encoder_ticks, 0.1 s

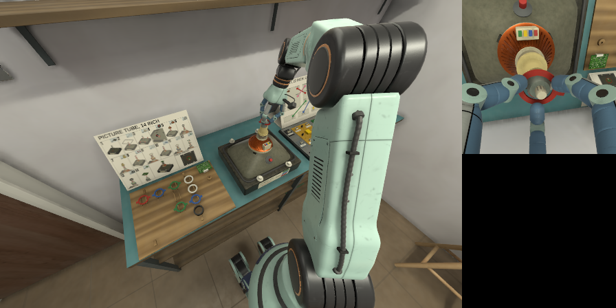R joints 31 22 81 15 75 -96, 456 -217 312, 1 19 -98, 50 85 17, 32, tips 0 -23 147, 20 13 147, -23 11 148. Torso joints 236. Base. Camera 42 175 739, 56 -29 -77, -46 -89 0
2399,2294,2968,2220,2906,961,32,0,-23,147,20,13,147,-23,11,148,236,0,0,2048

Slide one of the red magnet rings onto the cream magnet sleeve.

2398,2296,2987,2221,2881,953,18,0,-12,142,5,3,140,-6,3,140,236,0,0,2048
